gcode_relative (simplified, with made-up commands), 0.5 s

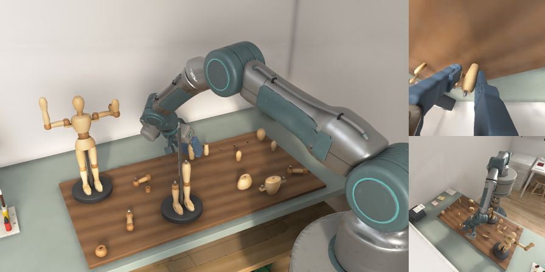R 741 224 43, 35 -43 -83, 69 72 -9, 32. Camera -488 466 844, 83 -20 -51, -23 -97 0

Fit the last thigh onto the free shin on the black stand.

G91 G1 X0.0 Y-0.6 Z0.1 A-0.1 B0.1 C0.0 S17.7
